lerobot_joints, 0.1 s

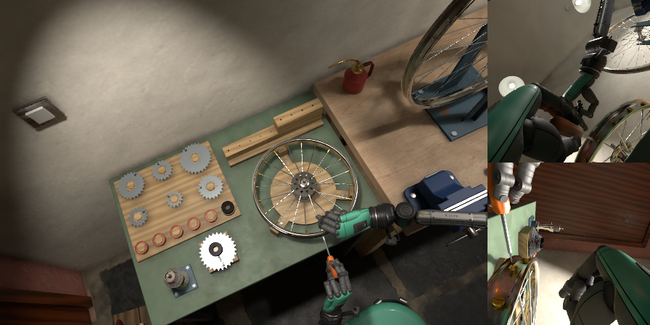R joints 51 47 -72 98 -25 9 25, 554 -24 147, 83 36 -42, -25 92 31, 0, tips 21 44 80, 18 46 124, 6 44 75, -10 40 66, -23 39 60. L joints 14 18 -57 62 26 79 -37, 434 14 54, 93 -32 20, 31 32 -90, 11, tips 15 -32 124, 24 -58 125, 6 -58 125, -10 -43 56, -22 -41 51. Torso joints 332. Base. Camera 387 207 1181, 39 -13 -91, -54 -83 -11
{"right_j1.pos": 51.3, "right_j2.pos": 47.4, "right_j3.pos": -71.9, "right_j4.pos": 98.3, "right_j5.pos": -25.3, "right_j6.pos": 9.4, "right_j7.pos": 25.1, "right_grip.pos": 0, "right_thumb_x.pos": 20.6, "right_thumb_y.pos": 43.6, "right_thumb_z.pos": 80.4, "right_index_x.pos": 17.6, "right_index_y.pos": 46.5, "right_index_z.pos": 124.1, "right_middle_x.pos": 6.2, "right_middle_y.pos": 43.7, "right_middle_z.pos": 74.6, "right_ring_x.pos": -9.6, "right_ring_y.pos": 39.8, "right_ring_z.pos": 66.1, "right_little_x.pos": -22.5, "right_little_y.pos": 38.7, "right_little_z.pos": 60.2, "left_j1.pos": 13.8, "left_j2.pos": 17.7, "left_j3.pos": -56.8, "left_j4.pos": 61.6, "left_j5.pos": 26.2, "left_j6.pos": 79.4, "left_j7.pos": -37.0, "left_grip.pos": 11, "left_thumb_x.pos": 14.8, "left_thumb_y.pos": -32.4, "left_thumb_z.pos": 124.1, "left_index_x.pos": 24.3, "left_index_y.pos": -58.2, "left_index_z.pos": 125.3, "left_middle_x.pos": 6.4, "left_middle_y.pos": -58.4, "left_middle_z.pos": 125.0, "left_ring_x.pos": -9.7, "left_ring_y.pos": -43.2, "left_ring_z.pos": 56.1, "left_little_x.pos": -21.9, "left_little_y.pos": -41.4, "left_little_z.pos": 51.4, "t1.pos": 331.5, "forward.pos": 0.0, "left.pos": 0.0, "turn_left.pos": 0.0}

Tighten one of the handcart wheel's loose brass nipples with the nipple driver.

{"right_j1.pos": 51.3, "right_j2.pos": 47.3, "right_j3.pos": -71.8, "right_j4.pos": 98.3, "right_j5.pos": -25.3, "right_j6.pos": 9.5, "right_j7.pos": 25.1, "right_grip.pos": 0, "right_thumb_x.pos": 20.6, "right_thumb_y.pos": 43.7, "right_thumb_z.pos": 79.9, "right_index_x.pos": 17.3, "right_index_y.pos": 47.2, "right_index_z.pos": 124.6, "right_middle_x.pos": 6.2, "right_middle_y.pos": 43.7, "right_middle_z.pos": 74.5, "right_ring_x.pos": -9.7, "right_ring_y.pos": 40.0, "right_ring_z.pos": 66.7, "right_little_x.pos": -22.5, "right_little_y.pos": 38.7, "right_little_z.pos": 60.1, "left_j1.pos": 13.6, "left_j2.pos": 16.6, "left_j3.pos": -56.4, "left_j4.pos": 60.9, "left_j5.pos": 26.8, "left_j6.pos": 80.1, "left_j7.pos": -36.2, "left_grip.pos": 0, "left_thumb_x.pos": 17.2, "left_thumb_y.pos": -52.7, "left_thumb_z.pos": 117.0, "left_index_x.pos": 21.2, "left_index_y.pos": -46.7, "left_index_z.pos": 120.7, "left_middle_x.pos": 5.7, "left_middle_y.pos": -49.3, "left_middle_z.pos": 120.9, "left_ring_x.pos": -9.8, "left_ring_y.pos": -43.4, "left_ring_z.pos": 56.0, "left_little_x.pos": -21.6, "left_little_y.pos": -41.4, "left_little_z.pos": 51.4, "t1.pos": 331.6, "forward.pos": -0.1, "left.pos": -0.1, "turn_left.pos": 0.0}
